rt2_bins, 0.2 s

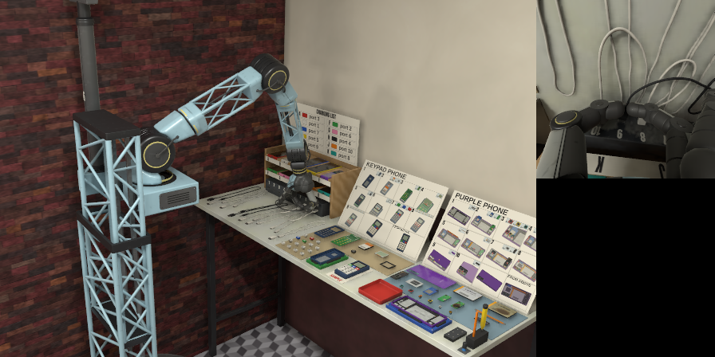R 799 67 27, 18 0 -98, -15 99 -3, 2, tips 0 -14 158, 30 124 157, 0 12 160, -30 125 157. Camera -783 -1841 1063, 55 76 -34, 81 -58 1

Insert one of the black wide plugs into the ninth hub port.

0 131 129 128 128 128 128 251 128 128 128 128 128 128 128 128 128 128 128 128
